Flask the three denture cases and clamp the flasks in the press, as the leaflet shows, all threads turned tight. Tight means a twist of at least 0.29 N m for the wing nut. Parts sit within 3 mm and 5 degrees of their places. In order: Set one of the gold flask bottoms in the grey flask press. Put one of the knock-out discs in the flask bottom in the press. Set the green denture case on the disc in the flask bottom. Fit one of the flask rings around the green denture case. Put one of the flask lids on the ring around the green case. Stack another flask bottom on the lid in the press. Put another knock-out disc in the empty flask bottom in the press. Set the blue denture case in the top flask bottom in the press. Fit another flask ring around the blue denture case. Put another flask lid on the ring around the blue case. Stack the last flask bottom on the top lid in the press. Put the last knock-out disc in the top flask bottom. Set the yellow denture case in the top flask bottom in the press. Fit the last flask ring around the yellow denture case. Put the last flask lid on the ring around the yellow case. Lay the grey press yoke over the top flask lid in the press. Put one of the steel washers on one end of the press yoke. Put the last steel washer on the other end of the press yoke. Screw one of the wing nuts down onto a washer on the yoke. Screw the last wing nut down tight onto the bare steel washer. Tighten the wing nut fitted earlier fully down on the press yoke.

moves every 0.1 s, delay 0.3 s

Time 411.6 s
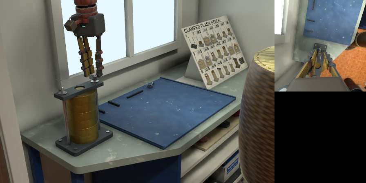C522 R462583497501600502589500454027e534442463

R487500507
R494499505
R501499502
R503503500
R504508501
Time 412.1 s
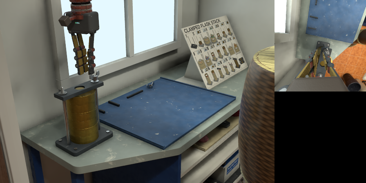C522 R455583500501600500589499454012e531446466

R513508509
R523502517
R532498511
R535498498
R525499481
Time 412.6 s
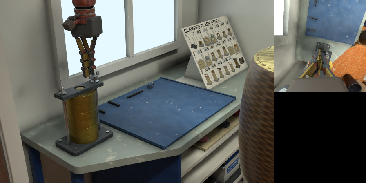C522 R460586504500600500589500454000e532446468

R509498470
R495499463
R486499465
R476499478
R472499493
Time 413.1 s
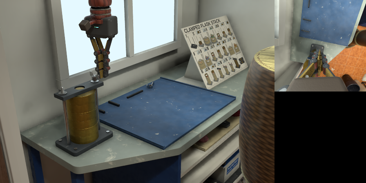C522 R469586494500600500588500453000e536441463

R474498512
R480498526
R492497535
R508498535
R523497528
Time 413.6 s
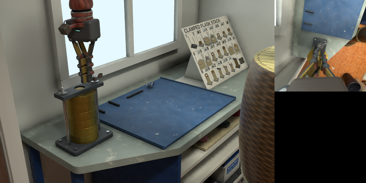C522 R455586493501600500588499453000e529447463

R533497517
R536498501
R532499486
R515499474
R499500466
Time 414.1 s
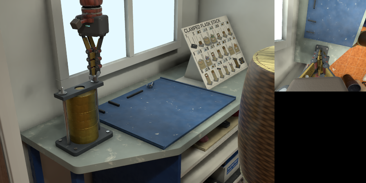C522 R466586504500600499589500453000e536444468

R486500464
R480499468
R473498486
R471498505
R477498523
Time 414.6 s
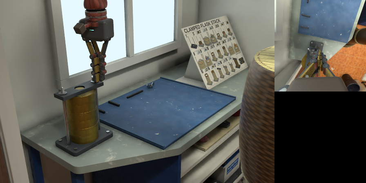C522 R465587488500600500589500453000e534442460

R487498534
R503498536
R518497532
R531497520
R536497507
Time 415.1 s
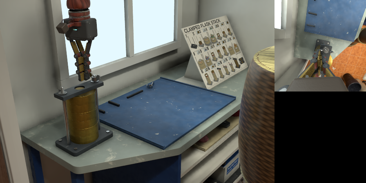C522 R455587500501600499589499454000e529448466

R532499490
R523499477
R506500468
R492502463
R479500468
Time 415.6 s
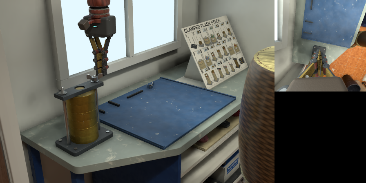C522 R470586501499600500588501453000e538441466

R474498478
R474498498
R476498516
R485498530
R496498536
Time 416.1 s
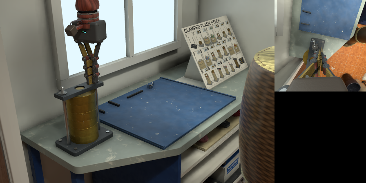C522 R459587488501600500589499453000e531445460

R513498533
R525497525
R534497512
R536498499
R526499482
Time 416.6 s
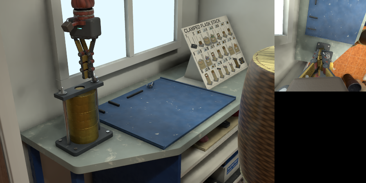C522 R460587504500600499589500453000e532447469

R511499471
R497500464
R486499465
R476498476
R472498491
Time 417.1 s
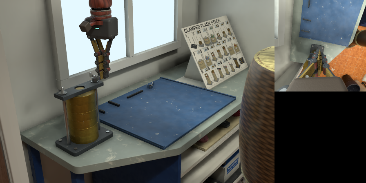C522 R469587494500600500588500453000e536442463

R474499510
R479498525
R491498534
R504498534
R508497522
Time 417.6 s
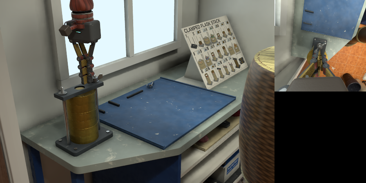C522 R456587493501600500588499453000e529448463

hold
hold
hold
R502489499
R503479501500500500534
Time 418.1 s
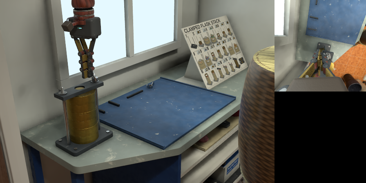C522 R457587502500600500589500453000e530449468

R504465505500501501500
R508460511500502500500
R515467524500502500500
R522482537500502499500
R525496546500503500500
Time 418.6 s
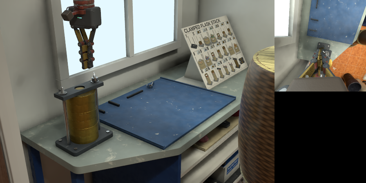C522 R458575504500600500588500452000e535441467

R526507547500503500500
R526516545500503499500
R525520542501503500500
R525524540501503500500
R524525540501503500500
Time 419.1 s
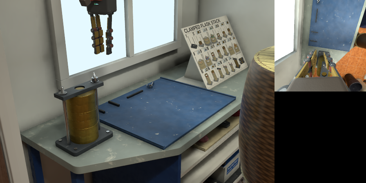C522 R471575527500600499585500448034e541442478

R524526541501504500500
R524526541501504500500
R524526541501503500500
R523526540501503500500
R523526540501504500500
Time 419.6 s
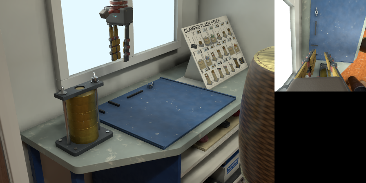C522 R484589549500600499582499442034e543452492

R524526540501503501500
R524526541501503501500
R524526541501503500500
R523526540501503500500
R523526540501503500500
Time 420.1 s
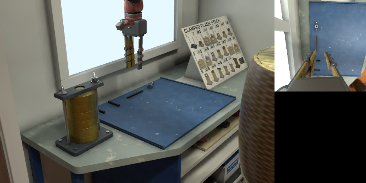C522 R497604570500600499578500438034e547466507

R522526537501503500500
R519525533
R513521522501501500500
R507516510
R502507502
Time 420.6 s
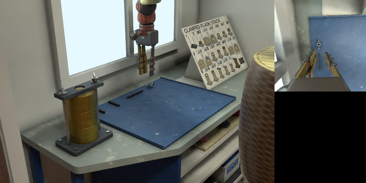C522 R509619591500600499575499434034e553484520

hold
hold
hold
hold
hold
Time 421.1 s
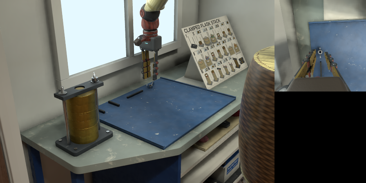C522 R511624594500600500575499433034e554489522

R499499498
hold
R499498498
Re497503504
hold
hold
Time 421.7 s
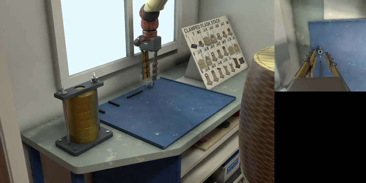C522 R510624594500600500575500434034e553489522

R501504498
R501511498500501501500
R501517498
R501519499
R501516498
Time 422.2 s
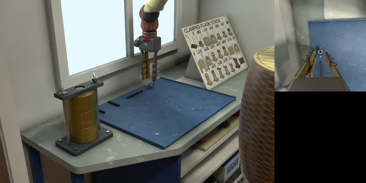C522 R510627594500600500574500433034e553491523

R501509499
R501502499
hold
R500498498501500500466
hold
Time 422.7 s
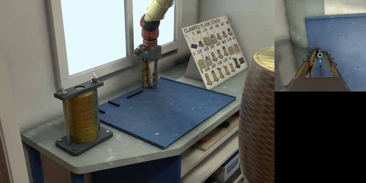C522 R511635594500600500574500433034e553497524

R500498499500500500500
hold
hold
hold
hold
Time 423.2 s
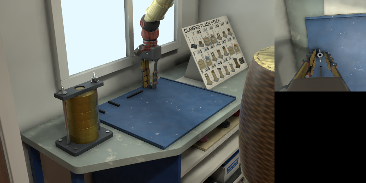C522 R510635594500600500574500433034e552497524

hold
hold
hold
hold
hold
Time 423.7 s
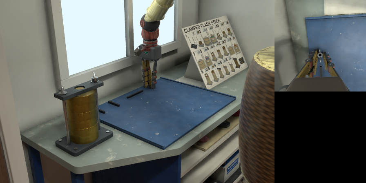C522 R511635594500600500574500433019e553497524

R500497498
R500490497
R498481494
R493470485500497500500
R489464475500494500500
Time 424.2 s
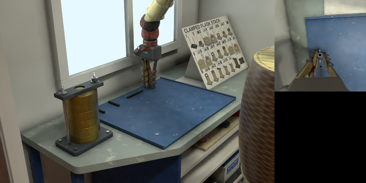C522 R510634593500600500574500433018e552495523

R484462467500491499500
R481465461499490499500
R479469459499489499500
R478470458499488500500
R478471458499488500500
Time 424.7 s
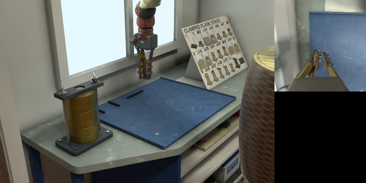C522 R503617580500600501582501442018e549476515

R479471458499488500500
R479472457499487500500
R479472457499487500500
R478471457499487500500
R478472458499486500500
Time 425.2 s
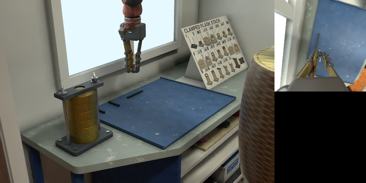C522 R490602558500600501593501462018e544460500

R479472458499486500500
R479473457499486500500
R478475456500486500500
R478478455500486500500
R478481455499487500500
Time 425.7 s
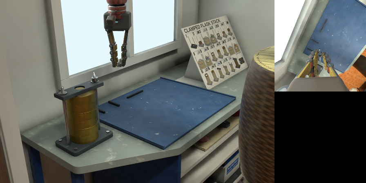C522 R477587536500600500599501487018e540448485

R477484455499487500500
R476487454499487500500
R476489453499487500500
R476492453499487500500
R476495453500488501500
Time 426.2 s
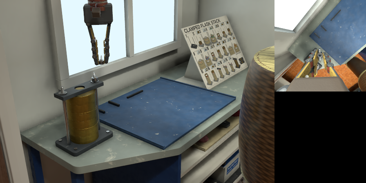C522 R463579512500600501599500512018e536442471

R477498452500489501500
R477500452499489500500
R478502455499490500500
R480504459499491501500
R486507470499494501500
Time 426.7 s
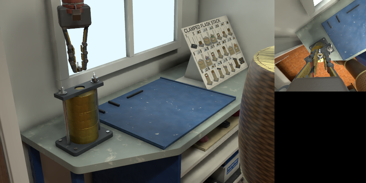C522 R448577486500600501594499534018e529443458

R492507483500496501500
R498504494
hold
hold
hold
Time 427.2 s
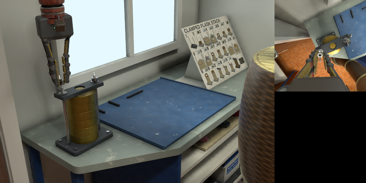C522 R440581473500600501590500544018e523447452

hold
hold
hold
hold
R503498501
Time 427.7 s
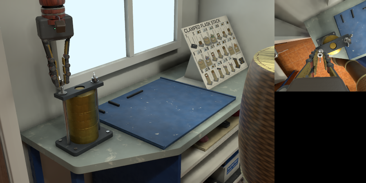C522 R441581473500600500590500544018e523447452

hold
hold
hold
hold
hold
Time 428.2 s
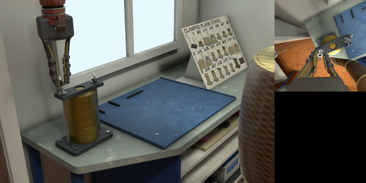C522 R441581473500600500590500544018e524447452

hold
R502501500
R502505500
R502508500
R502507500499500500500
R502506500
R502505500500500500500
R502503500
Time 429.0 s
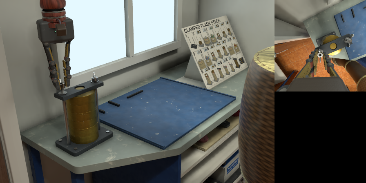C522 R441584473500600500590500544018e522449453

hold
hold
R502500500500523500500
R502500500500546500500
R502500500500555500500
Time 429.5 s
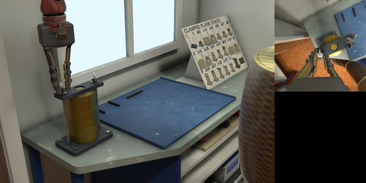C522 R441586473500600500590500544018e522450453

R502500500500552500510
R502500500500534500509
hold
hold
hold
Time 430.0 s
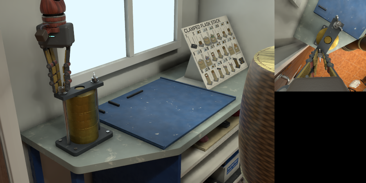C522 R441586473500600500595500468018e521450453

hold
R502496500
R502488500
R501482500500500501473
R495486502
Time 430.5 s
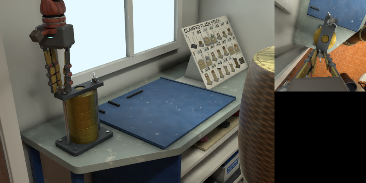C522 R441587473501600500593499463028e521450453

R489494504
R485499506
R485500505
R493500503
hold
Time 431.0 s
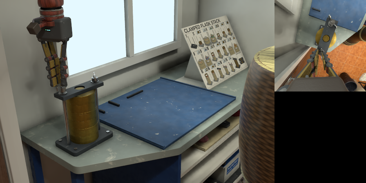C522 R437582474500600500593500463005e520451453

R503503500
R504508501
R512508511
R522502519
R532499515
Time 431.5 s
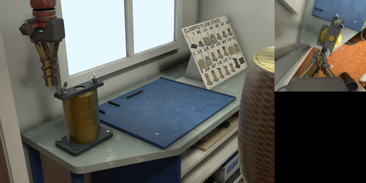C522 R434584476500600500593500463000e519454454

R535497502
R526498484
R512498470
R499499463500500499500
R489500463
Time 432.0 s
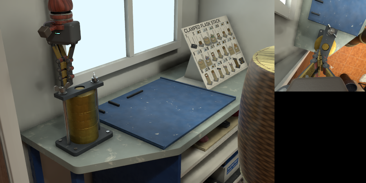C522 R447586480499600500593501463000e526446455

R478499475
R473499490
R473498509
R477497523
R489497533
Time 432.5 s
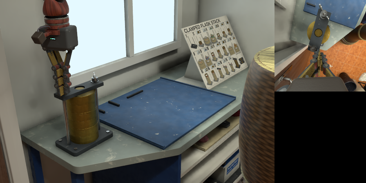C522 R442587464501600501593500463000e521450448

R504497536
R521498530
R531497521
R536498505
R533498489
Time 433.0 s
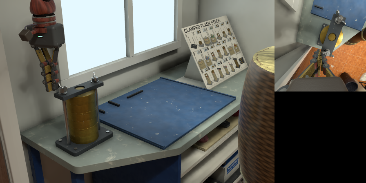C522 R435587478500600499593499463000e520453456

R518499475
R502500465
R490499462
R483499466
R476498483
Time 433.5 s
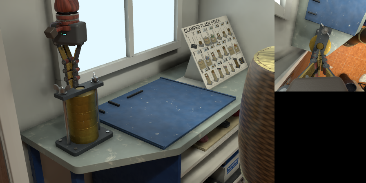C522 R449586475499600500593501463000e525446452

R472498502
R474497520
R483498531
R499498536
R515498533
